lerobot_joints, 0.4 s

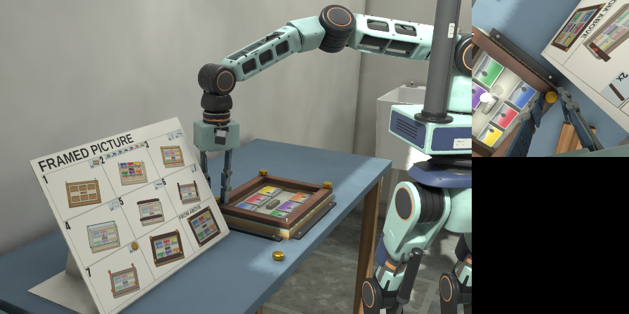R joints -81 77 48 50 -51 69 -78, -70 663 64, 1 0 -100, -28 96 0, 32. Torso joints 419. Base. Camera -1239 781 516, 95 -13 -29, -13 -99 2
{"j1.pos": -80.8, "j2.pos": 77.3, "j3.pos": 47.5, "j4.pos": 49.9, "j5.pos": -50.8, "j6.pos": 69.0, "j7.pos": -78.4, "grip.pos": 23, "t1.pos": 418.7, "forward.pos": 0.0, "left.pos": 0.0, "turn_left.pos": 0.0}

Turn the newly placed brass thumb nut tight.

{"j1.pos": -79.1, "j2.pos": 79.8, "j3.pos": 54.6, "j4.pos": 48.9, "j5.pos": -57.4, "j6.pos": 71.9, "j7.pos": -131.5, "grip.pos": 8, "t1.pos": 417.5, "forward.pos": -0.1, "left.pos": 0.0, "turn_left.pos": 0.0}
